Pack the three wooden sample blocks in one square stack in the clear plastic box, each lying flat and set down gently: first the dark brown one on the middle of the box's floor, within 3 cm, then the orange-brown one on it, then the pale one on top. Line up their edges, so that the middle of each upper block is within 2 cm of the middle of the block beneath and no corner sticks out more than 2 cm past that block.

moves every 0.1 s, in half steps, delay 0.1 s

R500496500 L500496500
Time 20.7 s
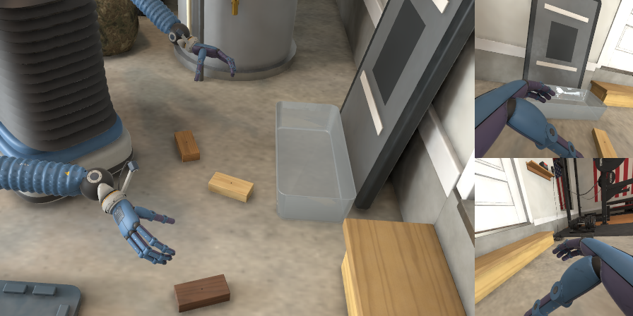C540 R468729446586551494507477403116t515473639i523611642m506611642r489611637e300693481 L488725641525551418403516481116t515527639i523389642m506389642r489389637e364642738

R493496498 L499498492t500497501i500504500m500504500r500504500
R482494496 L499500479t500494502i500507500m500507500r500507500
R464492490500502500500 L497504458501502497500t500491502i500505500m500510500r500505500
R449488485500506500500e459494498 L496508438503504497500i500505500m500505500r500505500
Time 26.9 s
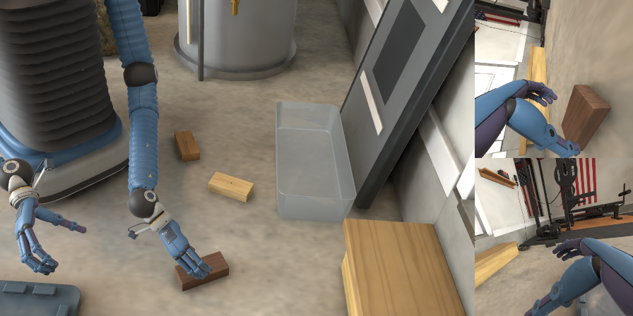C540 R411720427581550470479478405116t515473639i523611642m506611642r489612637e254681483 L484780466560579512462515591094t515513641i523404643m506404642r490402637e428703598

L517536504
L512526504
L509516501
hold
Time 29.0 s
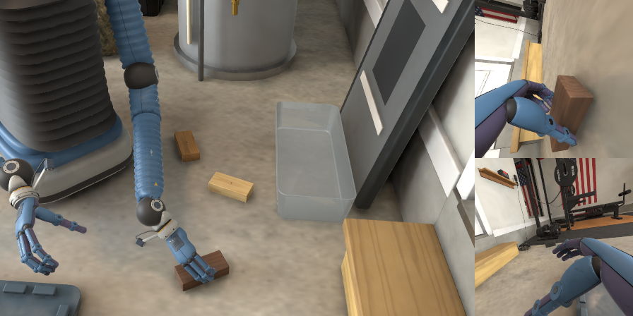C540 R411720427581550470479478405116t515473639i523611642m506611642r489612637e254681483 L488788468560579513461515591070t515502646i523417642m506416642r490421637e429702595

L505416509i499513498m500508498
L514402520500498500500e517504540
L527404537500492500500e521504545
L541412551499486498500e528502545
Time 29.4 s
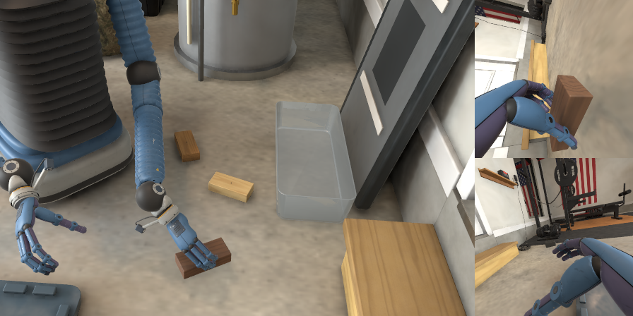C540 R411720427581550470479478405116t515473639i523611642m506611642r489612637e254681483 L489773470560579513460515591074t514504645i523416642m506415642r490421637e430704603

L551430566500480500500e545496547
L558442574500476500500e554490546
L564454579500474500500e546488543
L563468583502472499500e527494539
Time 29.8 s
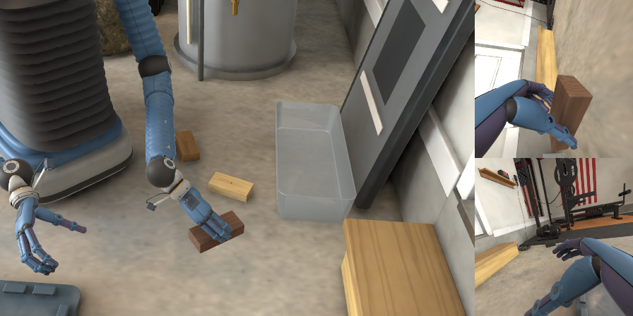C540 R411719427581550470479478405116t515473639i523611642m506611642r489612637e254681483 L499757483557579520449515585074t514504645i523416642m506414642r490421637e439703613

L567474586502472499500e516498537
L566478584500472500500e511500534
L568478585500472500500e512498532
L566480584502472499500e511498530
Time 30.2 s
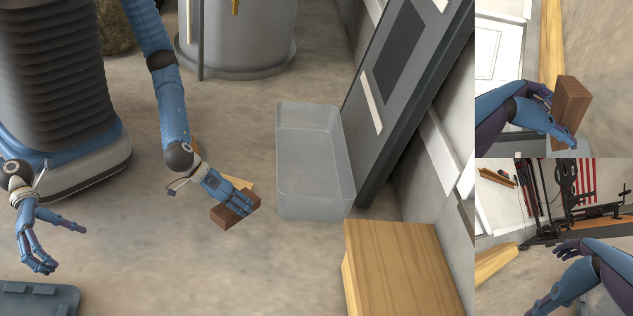C540 R411720427581550470479478405116t515473639i523611642m506611642r489612637e254681483 L513752501552579531433515573074t514504645i523416642m506414642r490421637e443702623

L567482586501472497500e511496528
L567480586499472498500t501483503e512496527
L567478586500472500500e514494525
L567482588502472499500e514494525
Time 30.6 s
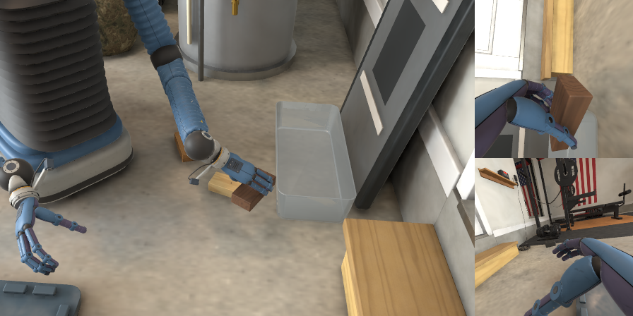C540 R411719427581550470479478405116t515473639i523611642m506611642r489612637e254681483 L526749520545579541420515558074t514504645i523416642m506414642r490421637e446702630

L567480586502474499500e515492522
L567480586500474500500e517492522
L568478585500472500500e518492519
L567480586500472500500e518492514
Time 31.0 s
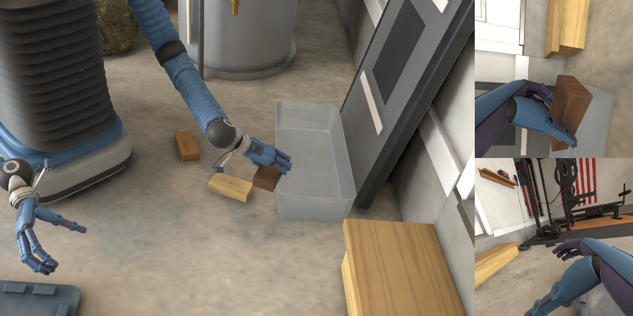C540 R411719427581550470479478405116t515473639i523611642m506611642r489612637e254681483 L540746539536579549410515542072t515502646i523416642m506414642r490421637e449700636

L567480586502472499500e520490514
L567480588502472499500e523488515
L568480585499474498500e524488512
L569482587499474498500e525486510
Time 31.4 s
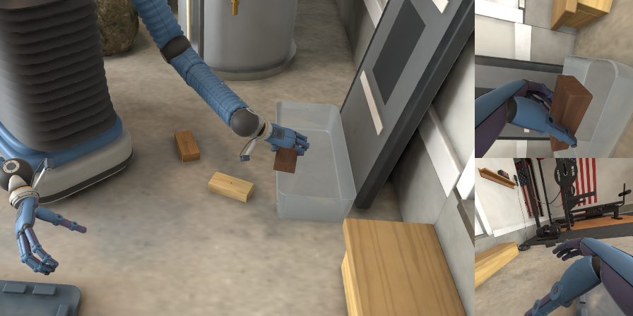C540 R411719427581550470479477405116t515473639i523611642m506611642r489612637e254681483 L553743558525579556404514522072t515502646i523416642m506414642r490421637e453698639

L569488587500472500500e526486505
L567500588500472500500e526486501
L563520583502474499500e524488495
L559540578502474499500e525488486
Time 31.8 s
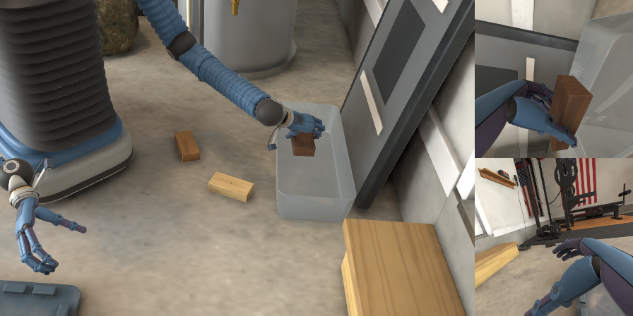C540 R411720427581550470479477405116t515473639i523611642m506611642r489612637e254681483 L567742576513579559401515503072t515502646i523416642m506414642r490421637e458695641

L550562565500476500500
L540580549499480498500
L525592531499488498500
L513598517499494498500
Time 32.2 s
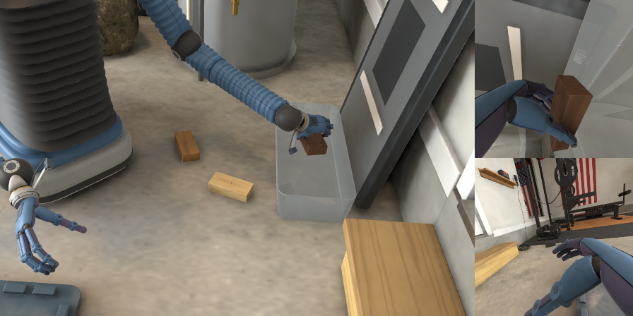C540 R411719427581550470479477405116t515473639i523611642m506611642r489612637e254681483 L577755591502579561402514485072t515502646i523416642m506414642r490421637e463693637

L505594507
L499582498
L499560498
L499540496
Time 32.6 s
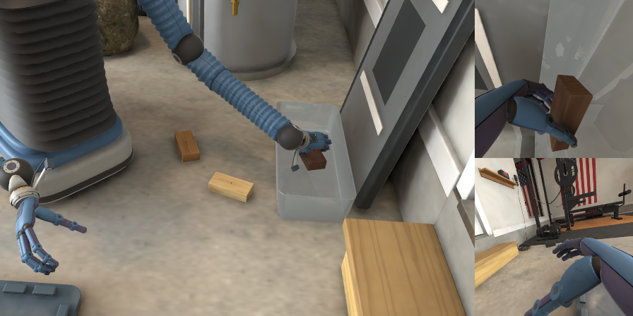C540 R411719427581551470479477405116t515473639i523611642m506611642r489612637e254681483 L579775593501579561403515482072t515502646i523416642m506414642r490421637e464693629

L499520498
L497506499500500500500
L500496500
Lt499486502m500510498
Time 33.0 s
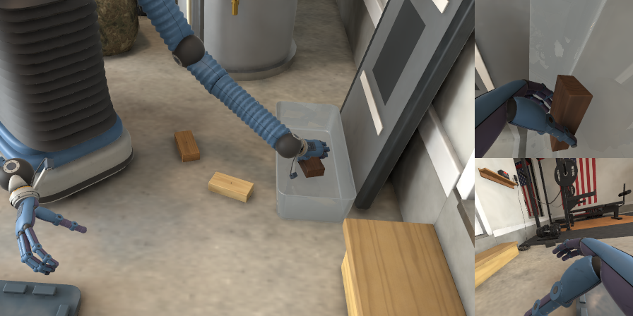C540 R411719427581550470479477405116t515473639i523611642m506611642r489612637e254681483 L579781593501579561403515482072t515502646i523416642m506414642r490421637e465692625

hold
hold
L497502499499502498500
L495512498500504496500
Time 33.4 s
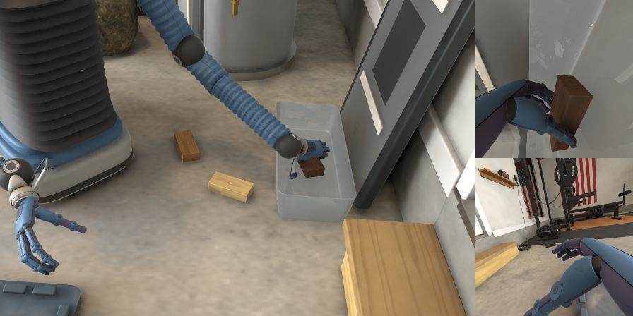C540 R411719427581550470479477405116t515473639i523611642m506611642r489612637e254681483 L579781593501579561403515482072t514502645i523416642m506414642r490421637e465692625

L493520498500504496500
L496518500
L498514501499502498500
L499510498
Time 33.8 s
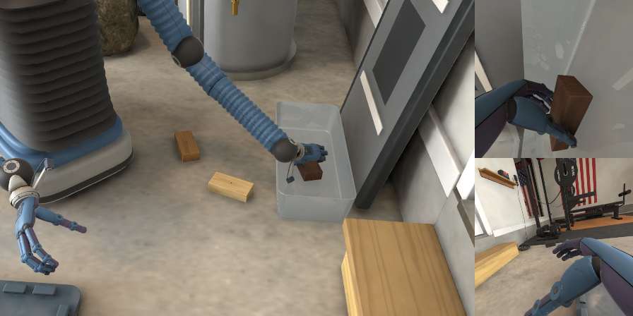C540 R411719427581550470479477405116t515473639i523611642m506611642r489612637e254681483 L578786593504579562403517485072t514502645i523416642m506414642r490421637e464692624

L499506498
L500504500
hold
hold
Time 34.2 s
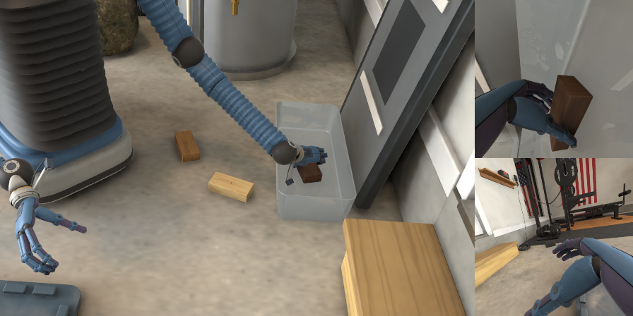C540 R411719427581550470479477405116t515473639i523611642m506611642r489612637e254681483 L579789593505579561403517485072t514502645i523416642m506414642r490421637e465692623

hold
L498498501t500490502i500510499m500507499
Lt500497501i500503500m500502500
Lt500501500i500499500m500499500
Lt500502499r500499500
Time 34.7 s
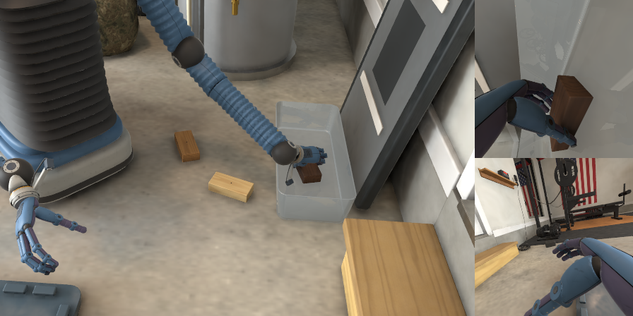C540 R411719427581550470479477405116t515473639i523611642m506611642r489612637e254681483 L578789593505579561403517485072t514502646i523416643m506414643r490421637e465692622

Lt500501497i500499500m500499500r500498500
L500494500t501500498i500499500m500499500
L500484500t501503499i500497500m500497500r500496500
L501468502t501506499i499491499m500491499r500491500
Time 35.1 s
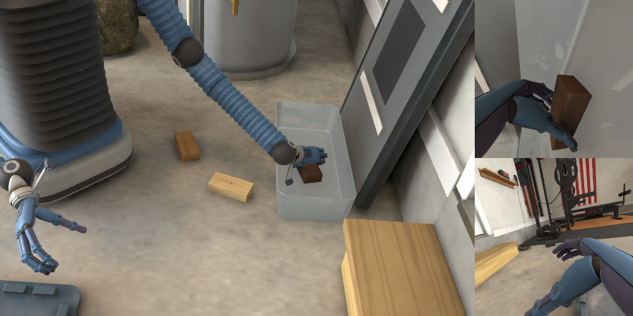C540 R411720427581550470479477405116t515473639i523611642m506611642r489612637e254681483 L578789593505579561403517485081t514507643i523412643m506411643r490419637e465692623

R500496500 L501444502t500516496i499485499m500486499r500486500
L500424500t500512498i500489500m500490500r500485500e495504538
L496404501i500496500m500497500r500489500e494504547
L491392504498500501500t500501500i500501500e490504553
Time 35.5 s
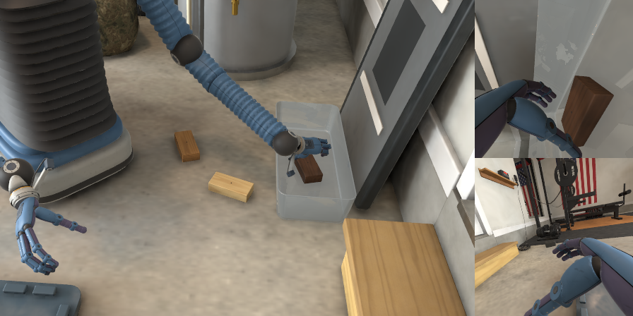C540 R411720427581550470479477405116t515473639i523611642m506611642r489612637e254681483 L578776593505579561403518485107t515520641i523398642m506398642r490403638e463693629

L478386508489500500500t500498500e477508564
L464388513482498498500t500497500i500501500e465512573
L443404519478498498500
L424422526473500497500
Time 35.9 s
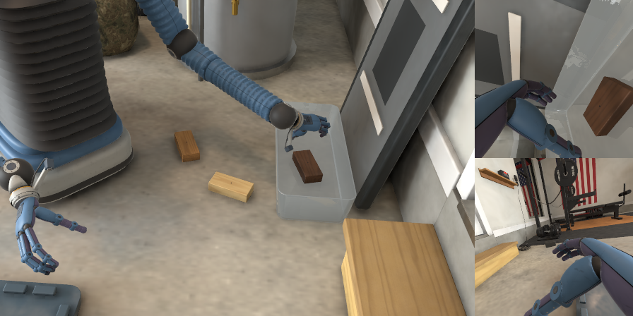C540 R411720427581550470479477405116t515473639i523611642m506611642r489612637e254681483 L573754594506584553403517483103t515518641i523400642m506399642r490399638e458695644

L405446531471500496500
L393470534469498497500
L389496535469498497500e393514579
L389512535471500496500e388508578
